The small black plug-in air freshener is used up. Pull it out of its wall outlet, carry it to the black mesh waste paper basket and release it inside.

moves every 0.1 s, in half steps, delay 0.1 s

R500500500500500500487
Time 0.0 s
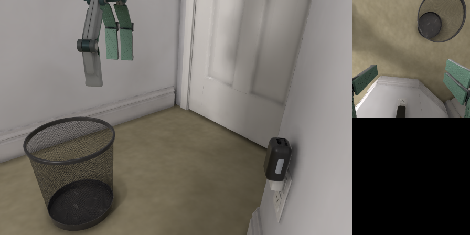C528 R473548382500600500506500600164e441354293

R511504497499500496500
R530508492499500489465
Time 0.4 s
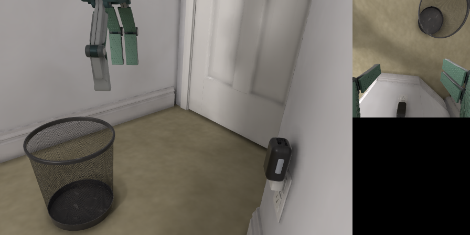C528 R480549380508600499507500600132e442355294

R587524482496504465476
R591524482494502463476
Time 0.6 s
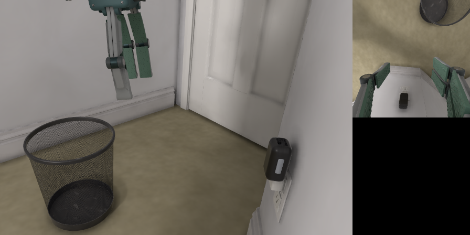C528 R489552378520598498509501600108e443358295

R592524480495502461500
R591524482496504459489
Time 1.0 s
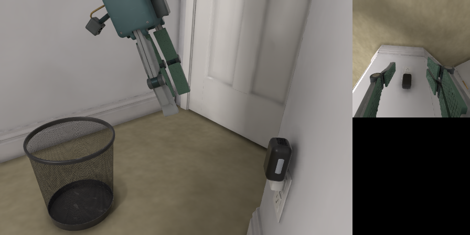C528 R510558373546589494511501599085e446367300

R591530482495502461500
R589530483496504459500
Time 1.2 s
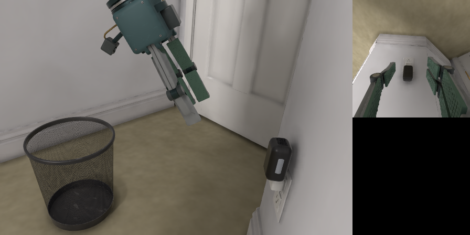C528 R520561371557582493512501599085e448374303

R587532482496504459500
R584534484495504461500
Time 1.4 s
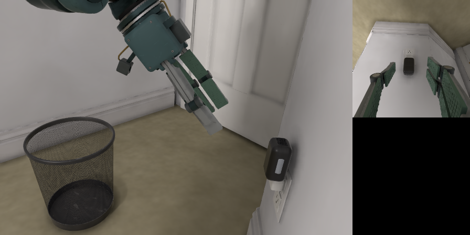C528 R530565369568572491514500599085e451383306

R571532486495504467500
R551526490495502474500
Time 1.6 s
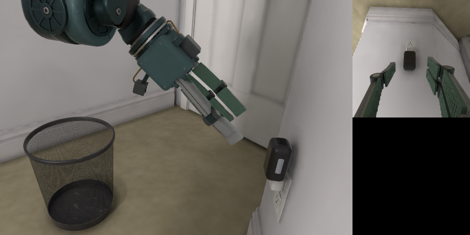C528 R538568367576564488515500599085e453392309

R528514496497500482500
R511506499
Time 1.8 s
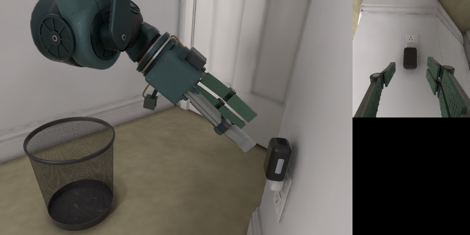C528 R542570367580558488515500599085e454397310

hold
hold
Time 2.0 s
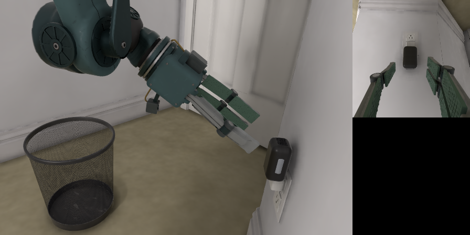C528 R542570367581558488515500599085e454398310

R502502501
R511510497
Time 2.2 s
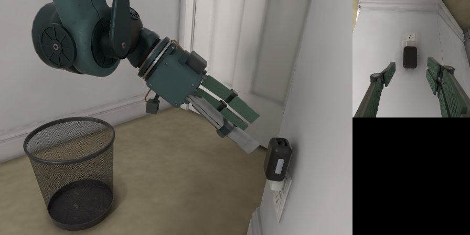C528 R542570367581557488515500599085e454398310

R521518494
R532528491
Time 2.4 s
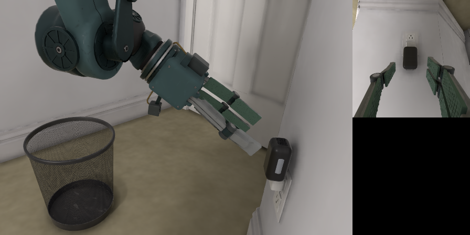C528 R544572366581557487515500599085e456400310

R539532489
R543534490
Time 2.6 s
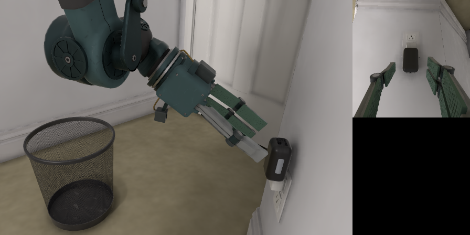C528 R549576365581557487515500599085e459404310

R542532492
R538526493
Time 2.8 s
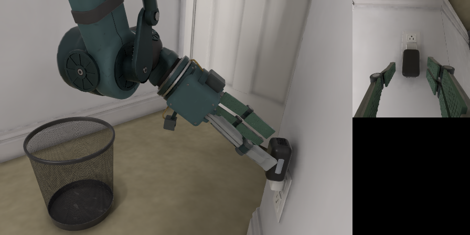C528 R555581364581557487515500599085e462407309

R526520495500500500460
R515510498500500500460
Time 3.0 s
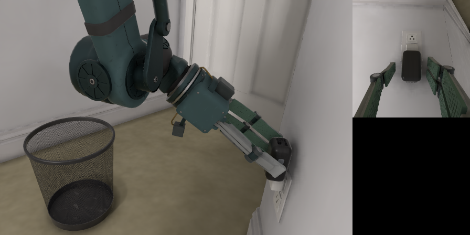C528 R557582363581557487516500599085e464410309

R506502500500500500460
R500500500502500501460
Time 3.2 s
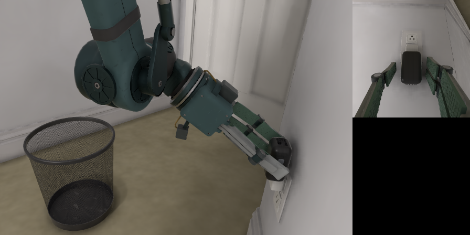C528 R558582363581557487516500599062e465410309

R500500500502500501467
R500500500500500500500
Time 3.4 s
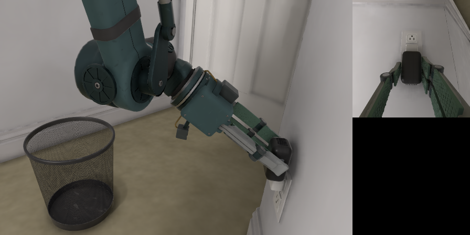C528 R558583363581557487516500599052e465410309

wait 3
R494500500
R487500500
R479500502
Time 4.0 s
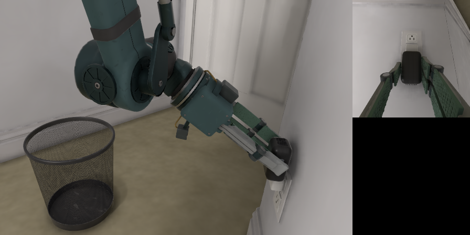C528 R558583363581557487516500599052e465410309

R469500505
R465500506
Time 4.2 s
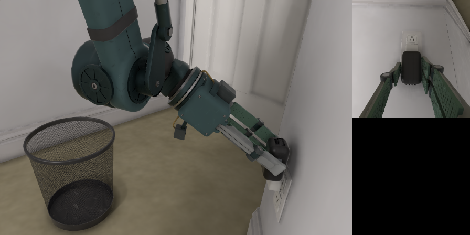C528 R553583364581557488515500599052e463410310

R469500505
R467500505
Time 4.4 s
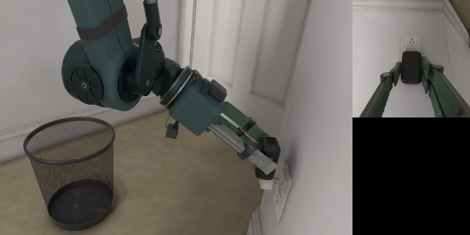C528 R551583364581557488515500599052e461410311

R470500503
R482498503
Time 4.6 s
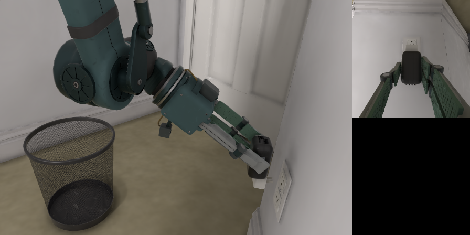C528 R547583365581557487515500599052e458410312

hold
hold
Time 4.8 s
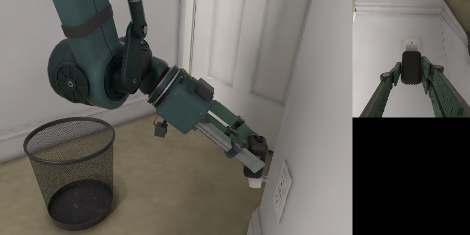C528 R546583365581557487516500599052e458409312

hold
R481500509499494504500
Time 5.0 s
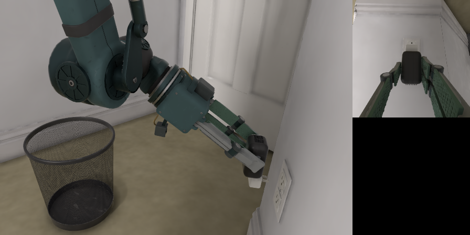C528 R547583365581558487516500599052e458409312

R456500520500488508500
R432500532500482513500
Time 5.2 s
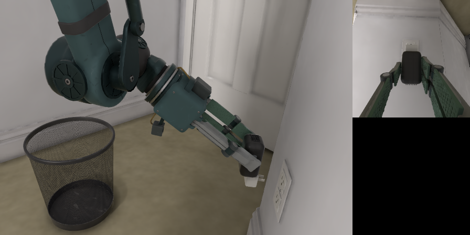C528 R542582367580560491511501599052e456407312

R417502540499478518500
R407500545498476520500
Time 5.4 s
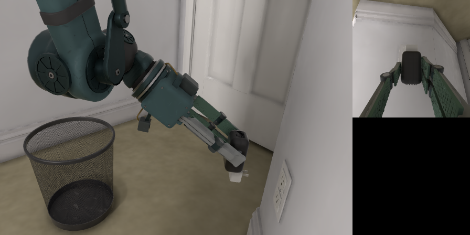C528 R533583372577564497503502600052e451403313

R405500546500474521500
R405500546500474521500
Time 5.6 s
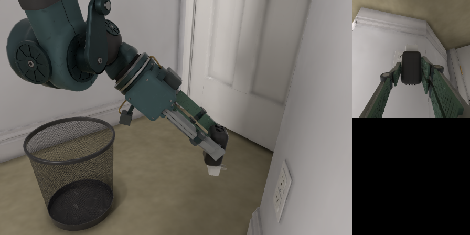C528 R522583377572569504493502600052e447399314

R405498545499474523500
R405500546499474523500
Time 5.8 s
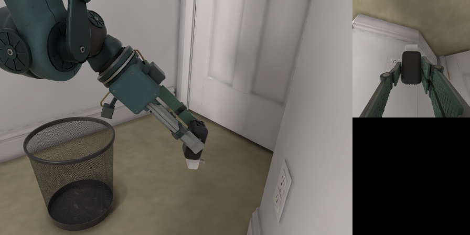C528 R511583382566575510483502599052e442395314

R405500546499474523500
R405500546497472522500
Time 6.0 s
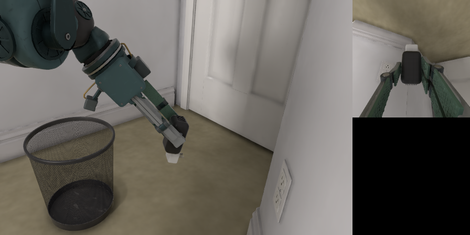C528 R501583387559579515474501596052e439392314

R405500546499472523500
R405500546499474523500
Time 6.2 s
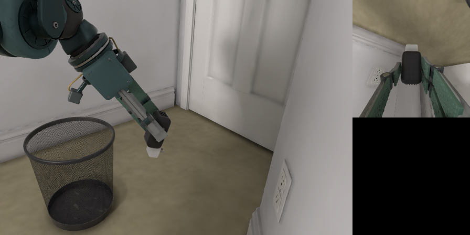C528 R490583392551584520464500593052e435389314

R403502546499474523500
R403502544500474521500
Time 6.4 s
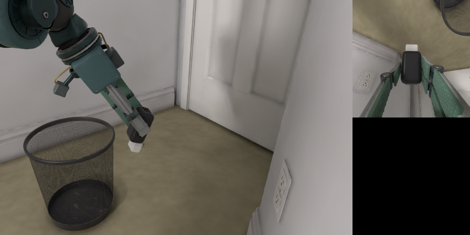C528 R479583397543587523455498589052e432387314

R405500545501472523500
R405500546499472523500
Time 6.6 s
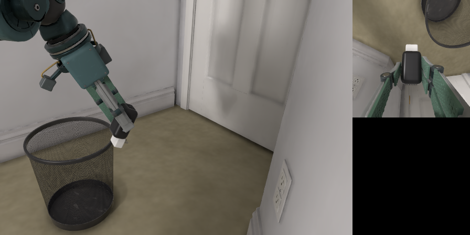C528 R468583402534590527447494584052e429385314

R405502546499474523500
R405504546499474523500
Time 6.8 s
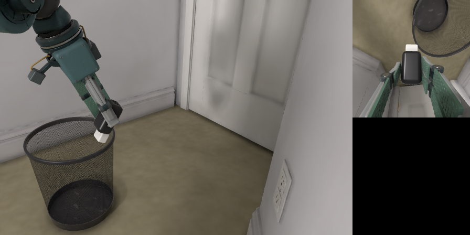C528 R458583407524593529440491579052e426385314

R405502546501472523500
R405504545501474523500
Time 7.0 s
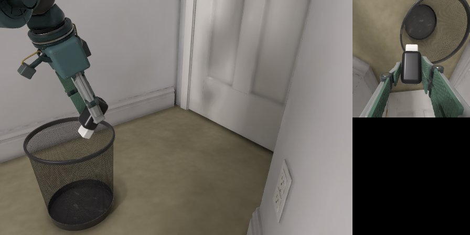C528 R447584413514594530433487573052e424385315

R410504544500474521500
R426504536501480519500
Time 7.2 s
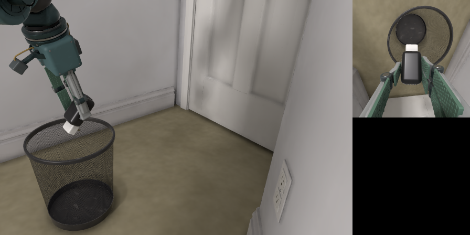C528 R437584417505595531427482566052e421387316

R449502524502486515500
R476500511502492509500
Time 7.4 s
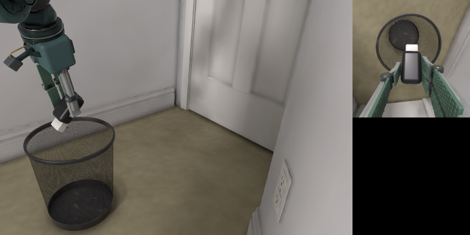C528 R430584421497595531424478562052e420388316

hold
R502500501
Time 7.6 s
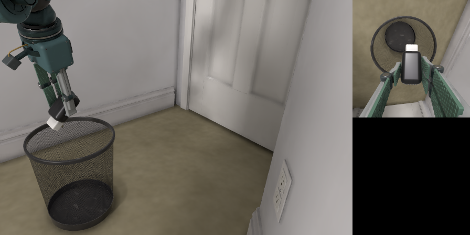C528 R430584421496595531424477561052e421388316

hold
R500502500
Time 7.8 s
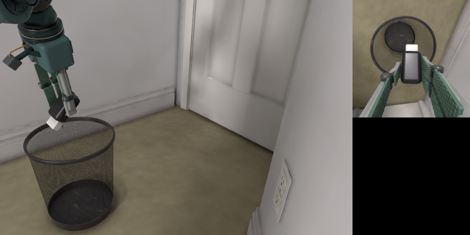C528 R430585421496595531424477561052e421388316

R500516500
R500534500
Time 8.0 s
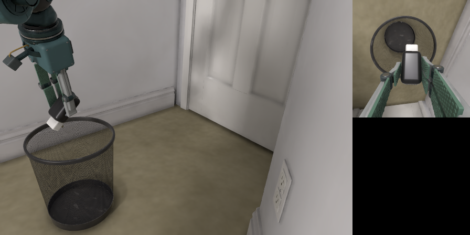C528 R430587421496595531424477561052e421389317

R500554500
R500568500
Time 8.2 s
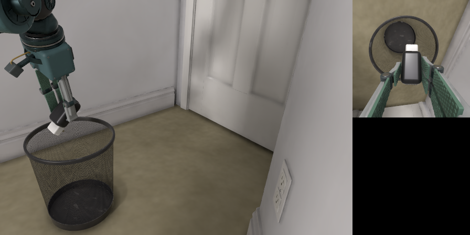C528 R430592421496595531424477561052e421394318

R500576500
R500578500
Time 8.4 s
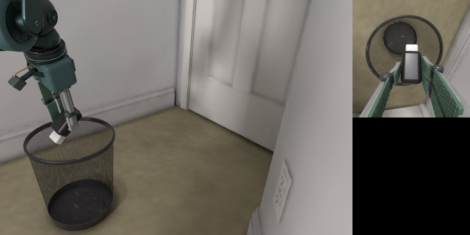C528 R430603421496595531424477561052e421402321

R500576500
R500572500
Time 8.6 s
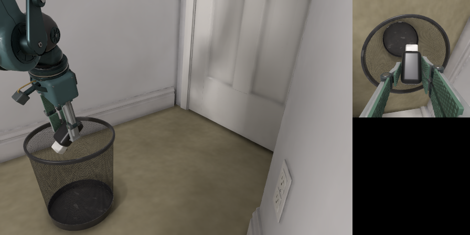C528 R430609421496595531424477561052e422410322

R501558498
R501542498500500500527
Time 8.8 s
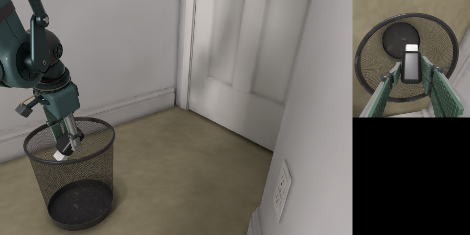C528 R430617421496595531424477561052e422417323

R500520500
R500508500
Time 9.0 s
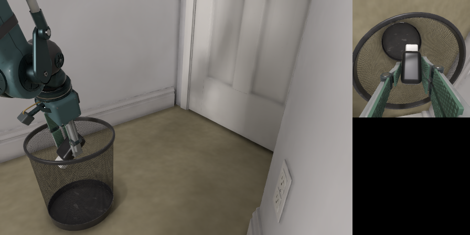C528 R430619421496595531424477561052e422420324

hold
hold
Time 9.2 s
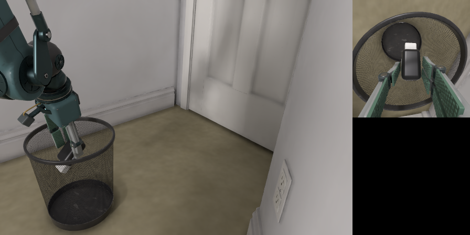C528 R430620421496595531424477561079e422420324

hold
hold
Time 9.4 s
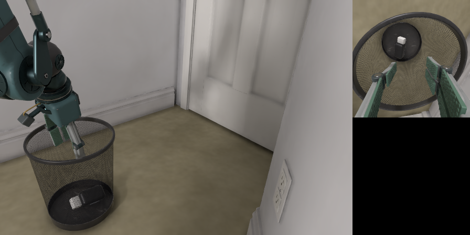C528 R430619421496595531424477561079e422420324

hold
hold
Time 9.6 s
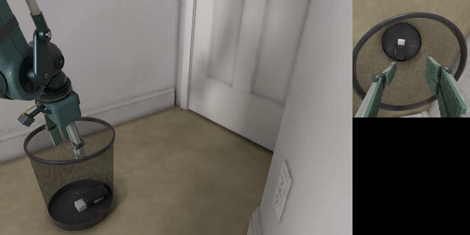C528 R430619421496595531424477561079e422420324

R500482500
R500462500500500500505
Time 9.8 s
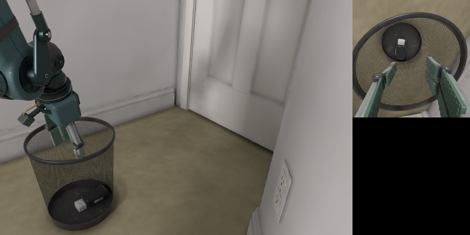C528 R430618421496595531424477561079e422418324

R501438498
R501424498500500500520
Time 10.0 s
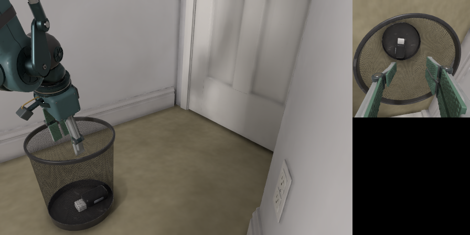C528 R430611421496595531424477561079e422412323

R501412498
R501412498500500500534
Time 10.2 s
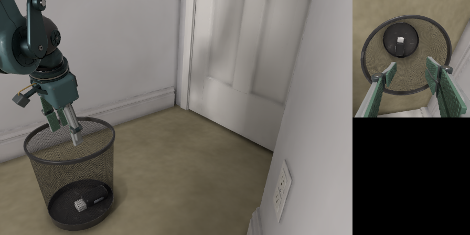C528 R430602420496595531424477561086e422403321

R502412494
R502418492500500500514
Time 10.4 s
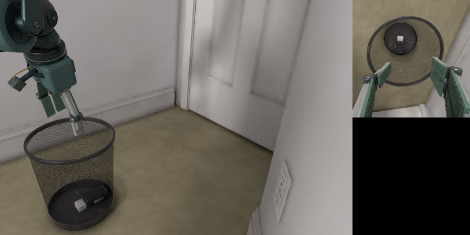C528 R430592420496595531424477561113e421394318

R500434494
R499456496
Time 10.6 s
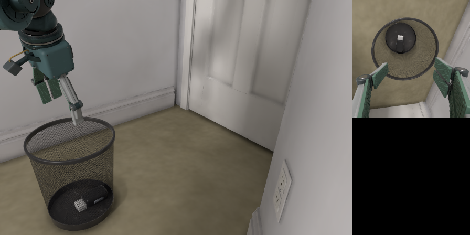C528 R430584419496595530424477561120e421387316

R501480498
R502494501
